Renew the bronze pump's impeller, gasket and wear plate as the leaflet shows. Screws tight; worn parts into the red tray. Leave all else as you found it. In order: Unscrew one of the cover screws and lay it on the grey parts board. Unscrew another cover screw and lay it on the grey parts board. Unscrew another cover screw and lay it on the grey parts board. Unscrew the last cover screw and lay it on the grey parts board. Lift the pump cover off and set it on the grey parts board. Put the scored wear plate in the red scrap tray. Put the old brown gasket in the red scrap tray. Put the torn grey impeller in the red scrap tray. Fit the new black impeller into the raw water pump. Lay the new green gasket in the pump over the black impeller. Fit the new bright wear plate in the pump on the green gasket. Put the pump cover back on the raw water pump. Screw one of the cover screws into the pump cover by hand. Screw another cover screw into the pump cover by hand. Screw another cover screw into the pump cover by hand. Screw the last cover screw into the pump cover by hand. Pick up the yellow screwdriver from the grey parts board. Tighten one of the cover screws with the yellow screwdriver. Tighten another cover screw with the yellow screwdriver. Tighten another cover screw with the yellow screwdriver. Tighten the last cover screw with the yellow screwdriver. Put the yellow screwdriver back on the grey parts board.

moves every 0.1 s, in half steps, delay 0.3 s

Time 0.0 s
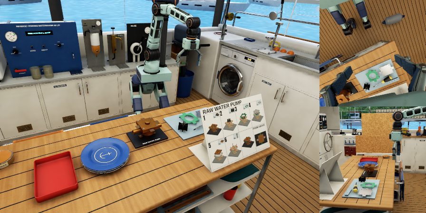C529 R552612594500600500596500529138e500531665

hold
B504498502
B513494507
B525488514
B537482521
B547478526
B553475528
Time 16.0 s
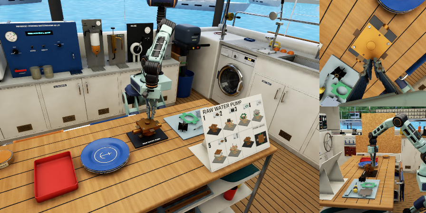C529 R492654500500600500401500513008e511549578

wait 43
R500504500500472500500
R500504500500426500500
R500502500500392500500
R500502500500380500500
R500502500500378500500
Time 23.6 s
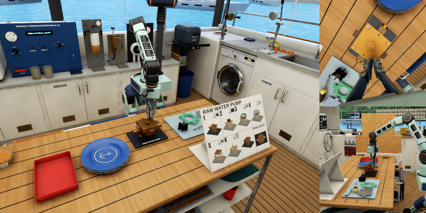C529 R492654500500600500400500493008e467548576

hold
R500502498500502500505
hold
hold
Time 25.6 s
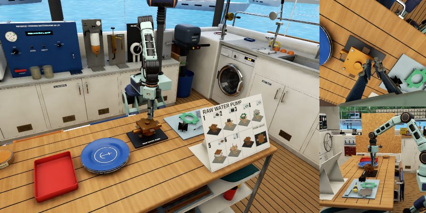C529 R492654500500600500549500587013e481545578

R500500500500618498500
R500500500500618500500
R500500500502618500500
R500500500500618498500
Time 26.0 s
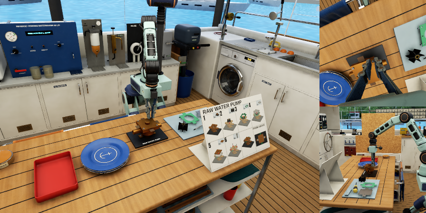C529 R492654500500600499599500516013e486544579

R500502500500620498500
R500500502500616500500
R500500500500616500500
R500500500500618500500
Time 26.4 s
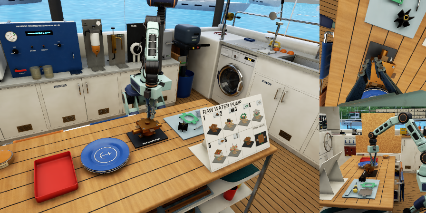C529 R492654500500600500574500433013e491544579

R500502500500618500500
R500502500500620500500
R500500500500618500500
R500500500500618500500
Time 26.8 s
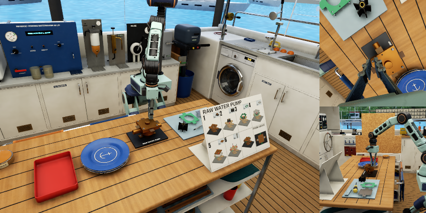C529 R492654500500600500495500400013e497545579

R502500500500620500500
R502502500500618498500
R500502500500620500500
R498502500500612500500
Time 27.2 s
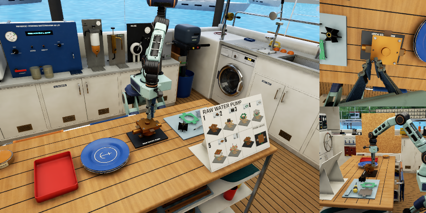C529 R492654500500600500419500441013e504546579

R500500500500570500500
hold
hold
R500500500500500500500
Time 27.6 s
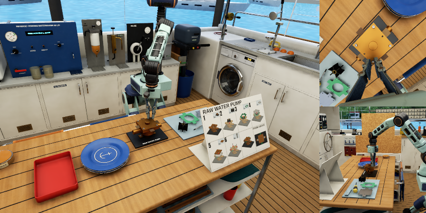C529 R492654500500600500401500511013e509548579

hold
R500500500500500500487
hold
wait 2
R500500500500492500500
